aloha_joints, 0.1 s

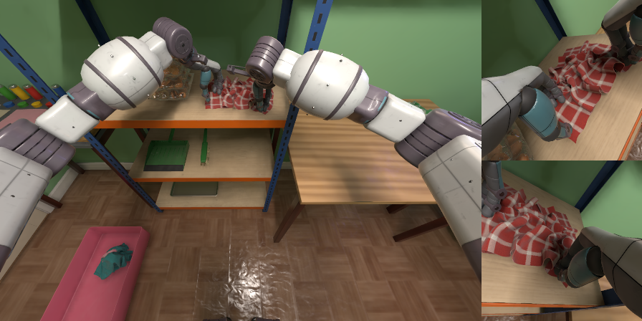R joints 99 32 -71 99 39 -94 77, 821 -80 968, 0 0 -100, 95 -32 0, 0, tips 18 54 152, 30 61 154, 4 59 154. L joints 95 35 -58 87 61 -71 14, 878 118 993, 0 0 -100, -87 49 0, 48, tips 21 -24 153, 30 -92 155, 6 -93 155. Torso joints 435. Base. Head 0 52. Camera 212 0 1383, 62 0 -78, 0 -100 0
[1.657, 0.616, -1.009, 1.521, 1.065, -1.239, 0.252, 0.41, 0.021, -0.024, 0.153, 0.030, -0.092, 0.155, 0.006, -0.093, 0.155, 1.723, 0.559, -1.234, 1.736, 0.676, -1.644, 1.345, 0.00, 0.018, 0.054, 0.152, 0.030, 0.061, 0.154, 0.004, 0.059, 0.154, 0.435, 0.000, 0.000, 0.000, 0.001, 0.902]

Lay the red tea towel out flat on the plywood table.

[1.657, 0.615, -1.008, 1.520, 1.065, -1.239, 0.251, 0.41, 0.021, -0.024, 0.154, 0.031, -0.093, 0.155, 0.006, -0.093, 0.155, 1.720, 0.546, -1.236, 1.745, 0.672, -1.660, 1.359, 0.00, 0.026, 0.087, 0.136, 0.028, 0.037, 0.143, 0.007, 0.049, 0.148, 0.435, 0.000, 0.000, 0.000, 0.000, 0.901]
